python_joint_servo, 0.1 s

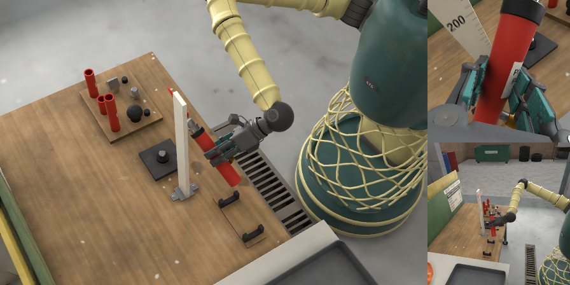R joints 110 30 73 113 55 94 147, 796 -74 157, 70 -35 -63, -69 -55 -47, 41. Torso joints 453. Base. Camera 1371 641 1577, -35 -44 -83, -80 60 2
arm.servo_j([1.918, 0.521, 1.277, 1.981, 0.953, 1.643, 2.565])
arm.gripper.move(0.041)
torso.move(0.453)
base.move(0.000, 0.000, 0.000)

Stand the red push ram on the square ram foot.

arm.servo_j([1.967, 0.557, 1.208, 2.036, 0.850, 1.633, 2.490])
arm.gripper.move(0.031)
